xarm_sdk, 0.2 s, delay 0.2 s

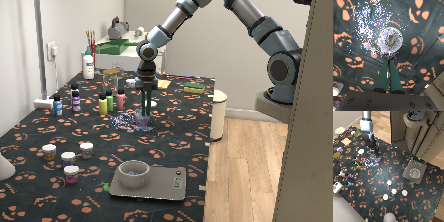R 420 -565 73, 3 5 -100, -91 42 0, 7. Camera 1222 587 663, -57 -73 -38, -80 60 5
arm.set_servo_cartesian([420.0, -565.1, 72.8, -179.8, 3.5, -115.0])
arm.set_gripper_position(70)

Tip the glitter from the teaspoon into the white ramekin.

arm.set_servo_cartesian([424.1, -555.5, 72.6, -179.8, -11.6, -115.0])
arm.set_gripper_position(0)
